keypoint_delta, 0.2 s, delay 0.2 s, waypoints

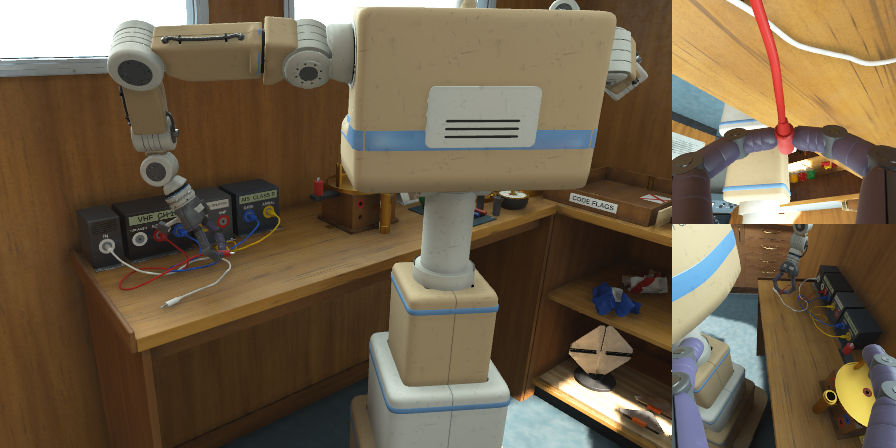R 312 111 1329, -82 44 -36, -44 -11 89, 126, tips 0 -74 146, 0 74 147. L -243 485 1085, 51 86 2, -2 -1 100, 8, tips 0 13 129, 0 -11 130. Base. Camera 562, 1 35 94, 100 -2 0

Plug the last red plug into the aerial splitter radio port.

R501500500 L510489519486499532498500550t500491495i500515491 B500500500
